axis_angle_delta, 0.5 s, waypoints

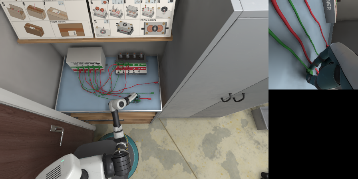R 425 -359 914, -29 -61 -74, 90 -43 0, 1, tips 15 36 125, 16 61 126, 6 43 74, -10 40 66, -21 39 60. Base. Camera 99 -282 2094, 34 -5 -94, -19 -98 -1

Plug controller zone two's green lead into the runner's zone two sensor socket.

position: 5.7 -0.6 7.1; rotation: 0.68 -0.64 -0.35 20.4; gripper: 0.0; thumb: 0.4 3.5 -1.7; index: 0.6 -3.4 -1.8; middle: 0.0 0.0 -0.3; ring: 0.0 0.0 -0.3; little: 0.1 0.0 -0.3
base: 0.0 0.0 0.0
